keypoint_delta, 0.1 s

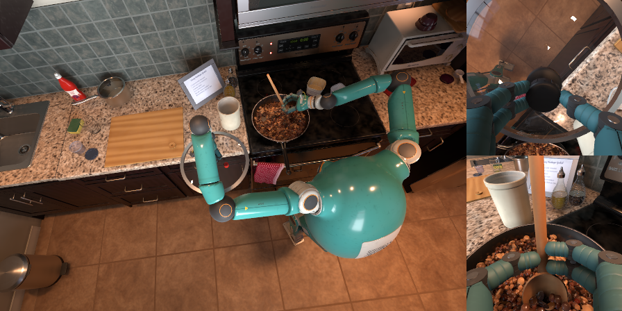R 183 983 765, -82 45 34, 38 0 92, 4, tips 0 -13 129, 12 9 131, -12 9 130. L -165 881 432, 1 100 0, -69 1 73, 33, tips 0 26 145, 12 -24 146, -12 -24 146. Base. Camera 1124, -7 90 43, 100 8 0

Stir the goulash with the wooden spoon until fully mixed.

R531482477503502509501502500t500517487i500486491m500485489 L501497500510501489490501510t500469486i500524490m500524491 B500500500
